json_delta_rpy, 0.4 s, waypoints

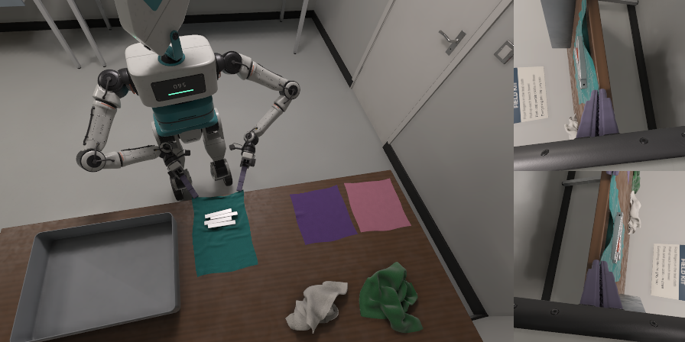R 441 -65 807, 90 30 -31, 34 -5 94, 2. L 474 141 807, 80 -51 -32, -34 5 -94, 2. Base. Camera 988 -37 1888, -46 23 -86, 35 93 6

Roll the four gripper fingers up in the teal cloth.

{"right": {"position": {"x": 2.3, "y": -1.3, "z": 4.0}, "rotation": {"roll": 0.1, "pitch": 1.0, "yaw": 0.0}, "grip": 0.02}, "left": {"position": {"x": 2.1, "y": -0.2, "z": 3.2}, "rotation": {"roll": 0.2, "pitch": 1.5, "yaw": 0.0}, "grip": 0.03}, "base": {"forward": -0.1, "left": 0.0, "turn_left": 0.0}}
